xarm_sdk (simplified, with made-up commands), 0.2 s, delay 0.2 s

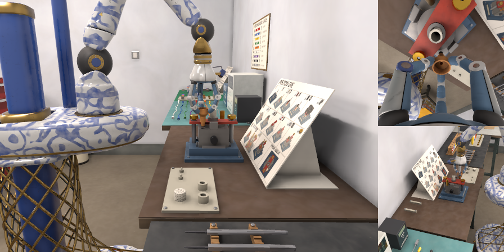R 406 -91 175, 1 -1 -100, -8 -100 1, 33, tips 0 -23 147, 22 13 146, -21 13 147. Base. Camera 156 -967 337, 22 95 -24, 97 -23 -1
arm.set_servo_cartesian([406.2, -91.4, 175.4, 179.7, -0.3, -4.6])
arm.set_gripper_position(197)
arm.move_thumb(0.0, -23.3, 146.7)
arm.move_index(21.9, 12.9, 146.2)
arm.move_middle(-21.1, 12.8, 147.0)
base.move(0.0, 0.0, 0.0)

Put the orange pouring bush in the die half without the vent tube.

arm.set_servo_cartesian([406.1, -91.4, 167.1, 179.7, -0.4, -4.6])
arm.set_gripper_position(107)
arm.move_thumb(0.0, -17.1, 144.6)
arm.move_index(13.9, 8.9, 143.1)
arm.move_middle(-12.1, 7.7, 143.7)
base.move(0.1, -0.2, 0.0)
